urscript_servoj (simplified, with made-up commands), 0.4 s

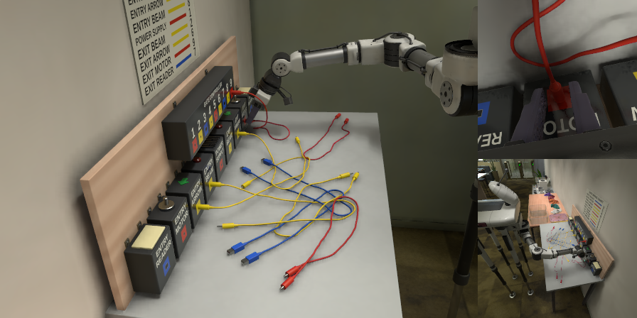R joints 75 93 -97 83 89 -53 9, 841 -327 56, 51 0 -86, -1 100 0, 28. Torso joints 640. Base. Camera 516 1052 643, 24 -85 -47, -97 -23 -8
servoj([1.3096, 1.6187, -1.6854, 1.4457, 1.5487, -0.9288, 0.1559])
rq_move(191)
set_torso([0.640])
set_base([0.000, 0.000, 0.0000])

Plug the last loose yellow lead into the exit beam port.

servoj([1.4020, 1.6431, -1.6294, 1.5444, 1.6013, -0.9748, 0.0768])
